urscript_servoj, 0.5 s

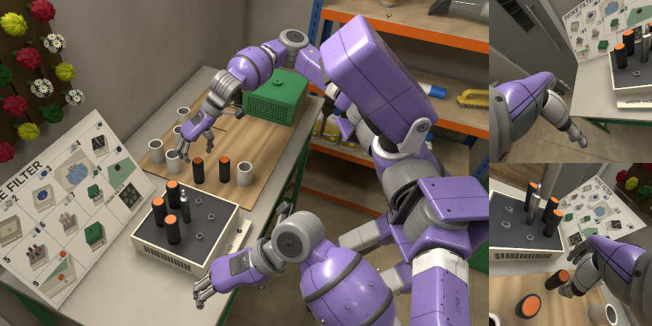R joints 139 60 -104 108 82 -55 28, 561 -205 130, 0 -1 -100, 92 40 0, 56, tips 15 11 124, 24 82 125, 7 82 125, -10 40 66. L joints 124 68 -69 120 74 -87 50, 503 253 202, 0 0 -100, -100 0 0, 96, tips 15 12 123, 21 -106 124, 4 -106 125, -13 -107 122. Torso joints 365. Base. Camera 536 566 882, -11 -69 -72, -99 11 4
servoj([2.4307, 1.0463, -1.8217, 1.8796, 1.4311, -0.9651, 0.4972]) # right
rq_move(107) # right
set_thumb([0.015, 0.011, 0.124]) # right
set_index([0.024, 0.082, 0.125]) # right
set_middle([0.007, 0.082, 0.125]) # right
set_ring([-0.010, 0.040, 0.066]) # right
servoj([2.1616, 1.1832, -1.2065, 2.0927, 1.2867, -1.5103, 0.8785]) # left
rq_move(0) # left
set_thumb([0.015, 0.012, 0.123]) # left
set_index([0.021, -0.106, 0.124]) # left
set_middle([0.004, -0.106, 0.125]) # left
set_ring([-0.013, -0.107, 0.122]) # left
set_torso([0.365])
set_base([0.000, 0.000, 0.0000])

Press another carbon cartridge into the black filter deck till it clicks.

servoj([2.3844, 1.0496, -1.8297, 1.8762, 1.3965, -0.9230, 0.5069]) # right
rq_move(135) # right
set_thumb([0.015, 0.016, 0.124]) # right
set_index([0.024, 0.077, 0.125]) # right
set_middle([0.007, 0.077, 0.125]) # right
set_ring([-0.010, 0.040, 0.065]) # right
